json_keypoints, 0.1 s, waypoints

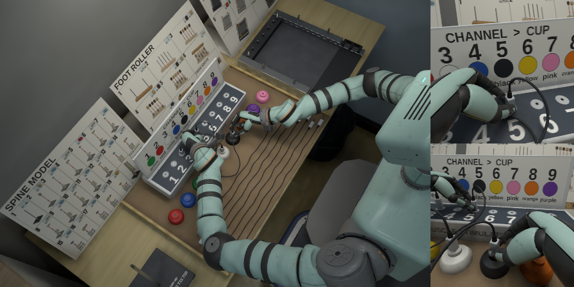R 519 -70 53, 24 68 -70, 97 -24 10, 0, tips 16 31 104, 14 49 106, 6 38 52. L 619 10 76, 20 -65 -73, -98 -19 -9, 0, tips 16 -31 104, 14 -49 105, 6 -38 53. Base. Camera 161 461 1273, 29 -34 -90, -83 -56 -5
{"right": {"points": [490.4, -150.8, 136.4, 509.6, -67.2, 51.8, 528.9, -72.0, 53.8], "thumb": [15.7, 31.4, 104.2], "index": [14.0, 49.2, 105.7], "middle": [5.6, 38.0, 52.3]}, "left": {"points": [595.4, 88.2, 163.5, 609.4, 8.0, 74.8, 629.0, 11.9, 76.6], "thumb": [15.5, -31.3, 104.0], "index": [13.7, -49.2, 105.3], "middle": [5.7, -37.8, 52.6]}, "base": [0.0, 0.0, 0.000]}

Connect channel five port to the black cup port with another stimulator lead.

{"right": {"points": [492.8, -150.4, 137.1, 510.7, -66.7, 52.4, 530.0, -71.6, 54.1], "thumb": [15.7, 57.1, 91.5], "index": [18.3, 23.3, 92.8], "middle": [5.6, 37.5, 53.0]}, "left": {"points": [596.7, 87.5, 164.4, 610.1, 7.1, 75.8, 629.6, 11.0, 77.4], "thumb": [16.4, -56.0, 92.4], "index": [18.4, -23.1, 92.2], "middle": [5.7, -37.8, 52.5]}, "base": [0.2, -0.2, 0.000]}
